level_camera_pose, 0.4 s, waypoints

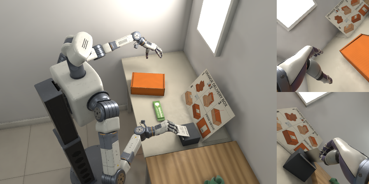R 233 1198 770, 87 50 -1, 48 -84 27, 0, tips 16 42 124, 21 54 125, 4 50 125, -13 48 122, -27 50 110. L 129 1154 1420, 26 96 -7, -95 27 19, 96, tips 15 10 123, 21 -102 125, 4 -105 125, -13 -105 122, -28 -103 103. Base. Camera 2113, 0 74 67, 100 0 0
R558800443587550499548416527000t500500500i500500500m500500500r500500500l500500500 L532788605526596493405527519096t500500500i500500500m500500500r500500500l500500500 B500500500

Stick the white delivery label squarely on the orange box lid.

R550786449587550503547417531000t500508497i500495498m501496498r500501500 Li500498499
